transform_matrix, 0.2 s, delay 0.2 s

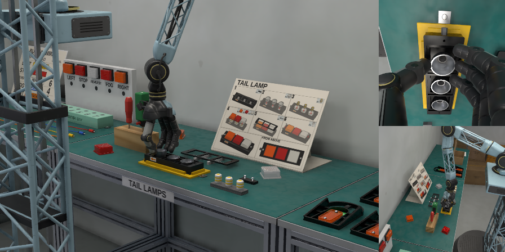R 450 -27 65, 2 -1 -100, 100 -1 2, 41, tips 0 -31 176, 30 26 177, 0 33 178, -30 26 177. Camera -1049 -1587 669, 71 67 -24, 69 -73 0
matrix: 0.007 1.000 0.025 0.450 1.000 -0.007 -0.006 -0.027 -0.006 0.025 -1.000 0.065; gripper: 0.041; thumb: 0.000 -0.031 0.176; index: 0.030 0.026 0.177; middle: 0.000 0.033 0.178; ring: -0.030 0.026 0.177

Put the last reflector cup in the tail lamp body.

matrix: 0.007 1.000 0.025 0.450 1.000 -0.007 -0.006 -0.027 -0.005 0.025 -1.000 0.059; gripper: 0.038
